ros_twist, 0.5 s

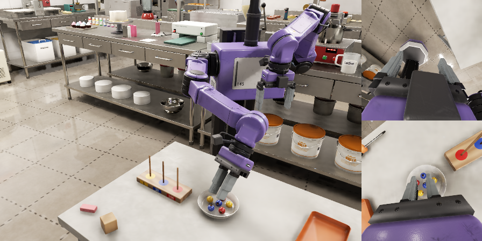R 732 -319 61, 30 -50 -81, -91 -42 -7, 25. L 482 -66 210, 0 0 -100, 0 -100 0, 94. Camera 1368 -522 595, -89 13 -43, 14 99 1

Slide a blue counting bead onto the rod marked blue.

right_twist: {linear: {x: 0.014, y: -0.034, z: -0.062}, angular: {x: 0.02, y: 0.01, z: 0.01}}
right_gripper: {position: 0.024}
left_twist: {linear: {x: 0.000, y: 0.000, z: 0.000}, angular: {x: 0.00, y: 0.00, z: 0.00}}
left_gripper: {position: 0.094}
